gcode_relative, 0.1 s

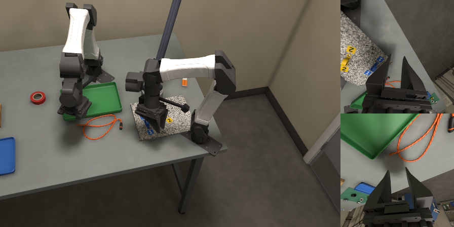R 327 -112 948, 19 5 -98, -38 93 -3, 41. L 200 190 974, 23 19 -95, 97 7 25, 31. Camera 819 570 1976, -55 -31 -78, -58 81 9

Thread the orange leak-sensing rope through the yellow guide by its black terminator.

T1 G91 G1 X-14.1 Y13.6 Z-1.9 A0.7 B-1.0 C2.5 S36.0
T2 G91 G1 X-2.7 Y-0.7 Z-4.6 A2.2 B-0.7 C-8.7 S25.0
